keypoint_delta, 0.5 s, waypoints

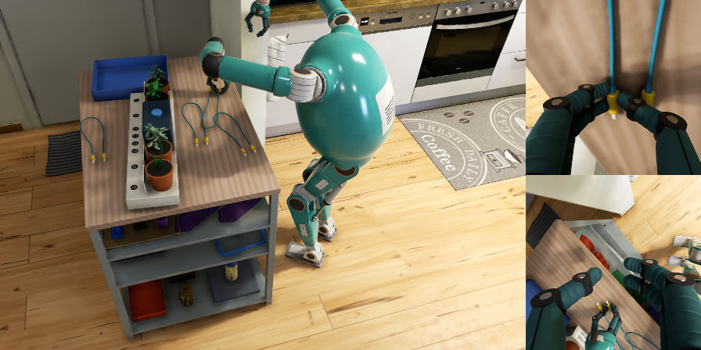R -10 1091 2063, -18 98 9, 90 21 -37, 25, tips 0 -22 145, 12 20 146, -12 20 146. L -170 1276 1854, 3 100 6, -99 2 12, 6, tips 0 12 145, 12 -11 146, -12 -11 147. Base. Camera 1293, 2 70 71, 100 -2 0

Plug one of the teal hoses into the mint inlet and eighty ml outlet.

R500500500496498502504500498t500500500i500500500m500500500 L503463490503499504489500501t500469481i500524488m500527486
